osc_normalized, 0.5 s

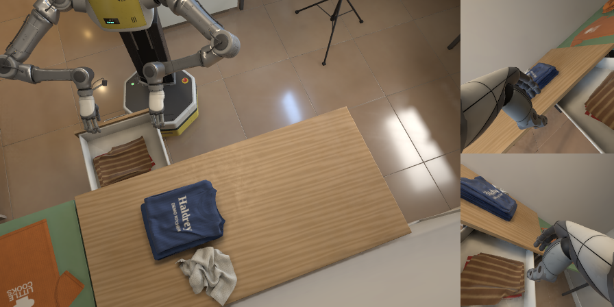R 587 -144 1003, 26 0 -97, 97 0 26, 53, tips 13 16 135, 25 86 136, 6 86 135, -11 86 132. L 585 137 1003, 26 0 -97, -97 0 -26, 53, tips 13 -16 134, 25 -86 135, 6 -85 136, -11 -86 131. Base. Camera 1286 422 2459, -33 3 -94, 8 100 0

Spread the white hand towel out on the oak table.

[0.005, 0.003, -0.003, 0.000, 0.000, 0.000, -0.03, 0.000, 0.000, 0.000, 0.000, 0.000, 0.000, 0.000, 0.000, 0.000, 0.000, 0.000, 0.000, 0.004, 0.002, -0.003, 0.000, 0.000, 0.000, -0.03, 0.000, 0.000, 0.000, 0.000, 0.000, 0.000, 0.000, 0.000, 0.000, 0.000, 0.000, 0.000, 0.422, 0.348, -0.012]
